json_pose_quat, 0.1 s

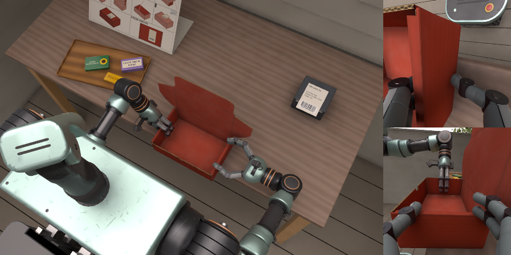R 399 -99 869, 1 100 -5, 99 0 11, 78, tips 0 -48 146, 12 47 146, -12 47 147. L 389 142 806, 1 -48 -88, -2 88 -48, 9, tips 0 13 143, 12 -13 144, -12 -13 144. Base. Camera 15 -281 2030, 32 26 -91, 52 -85 -6
{"right": {"position": [0.399, -0.099, 0.869], "rotation": [0.459, -0.487, -0.537, -0.514], "gripper": 0.078, "thumb": [0.000, -0.048, 0.146], "index": [0.012, 0.047, 0.146], "middle": [-0.012, 0.047, 0.147]}, "left": {"position": [0.389, 0.142, 0.806], "rotation": [0.003, -0.013, 0.968, -0.250], "gripper": 0.009, "thumb": [0.000, 0.013, 0.143], "index": [0.012, -0.013, 0.144], "middle": [-0.012, -0.013, 0.144]}, "base": [0.000, 0.000, 0.000]}

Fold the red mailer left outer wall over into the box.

{"right": {"position": [0.397, -0.099, 0.856], "rotation": [0.461, -0.499, -0.535, -0.502], "gripper": 0.074, "thumb": [0.000, -0.048, 0.145], "middle": [-0.012, 0.039, 0.147]}, "left": {"position": [0.389, 0.145, 0.807], "rotation": [0.005, -0.012, 0.951, -0.308], "gripper": 0.000, "thumb": [0.000, -0.010, 0.129], "index": [0.012, 0.005, 0.137], "middle": [-0.012, 0.005, 0.137]}}
